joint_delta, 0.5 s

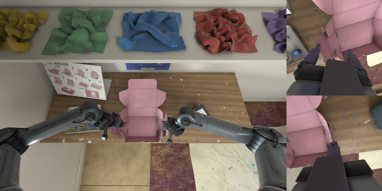R joints 40 42 -82 112 -66 -54 144, 327 -158 132, 21 0 -98, 0 -100 0, 2. L joints 39 48 -76 115 -63 -42 112, 343 160 165, 16 -15 -98, -45 -89 6, 87. Torso joints 730. Base. Camera 216 0 937, 36 0 -93, 0 -100 0

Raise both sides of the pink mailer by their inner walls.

R500500500500498500501499 L543510481404537699061507 B500500500
